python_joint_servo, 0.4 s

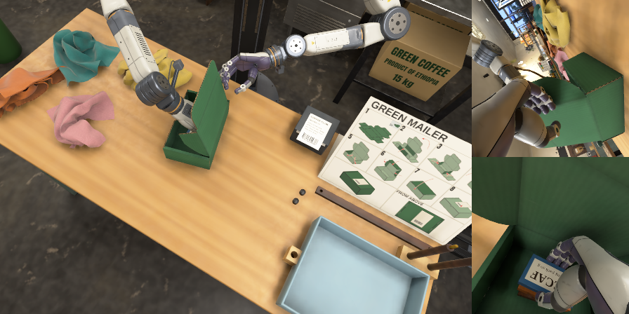R joints 66 34 -87 66 115 -55 -53, 574 -125 49, -22 8 -97, 29 96 1, 53, tips 14 11 124, 20 79 126, 4 79 125, -12 80 121, -28 76 109. L joints 39 40 -77 114 -11 -13 -22, 494 -37 147, 90 -37 -24, 38 93 0, 21, tips 16 -32 122, 21 -68 124, 4 -69 123, -12 -75 121, -27 -77 109. Torso joints 753. Base. Camera 1080 -24 884, -43 2 -90, -10 99 7
right.servo_j([1.146, 0.593, -1.511, 1.159, 2.008, -0.961, -0.921])
right.gripper.move(0.053)
right.move_thumb(0.014, 0.011, 0.124)
right.move_index(0.020, 0.079, 0.126)
right.move_middle(0.004, 0.079, 0.125)
right.move_ring(-0.012, 0.080, 0.121)
right.move_little(-0.028, 0.076, 0.109)
left.servo_j([0.689, 0.690, -1.350, 1.987, -0.187, -0.231, -0.388])
left.gripper.move(0.021)
left.move_thumb(0.016, -0.032, 0.122)
left.move_index(0.021, -0.068, 0.124)
left.move_middle(0.004, -0.069, 0.123)
left.move_ring(-0.012, -0.075, 0.121)
left.move_little(-0.027, -0.077, 0.109)
torso.move(0.753)
base.move(0.000, 0.000, 0.000)

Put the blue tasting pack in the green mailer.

right.servo_j([1.140, 0.587, -1.513, 1.150, 2.009, -0.963, -0.924])
right.gripper.move(0.038)
right.move_thumb(0.015, 0.027, 0.122)
right.move_index(0.021, 0.072, 0.125)
right.move_middle(0.004, 0.076, 0.125)
right.move_ring(-0.013, 0.078, 0.122)
right.move_little(-0.027, 0.076, 0.109)
left.servo_j([0.591, 0.628, -1.241, 1.945, -0.257, -0.263, -0.381])
left.gripper.move(0.028)
left.move_thumb(0.015, -0.030, 0.123)
left.move_index(0.021, -0.069, 0.124)
left.move_middle(0.004, -0.070, 0.125)
left.move_ring(-0.012, -0.068, 0.121)
left.move_little(-0.027, -0.070, 0.109)
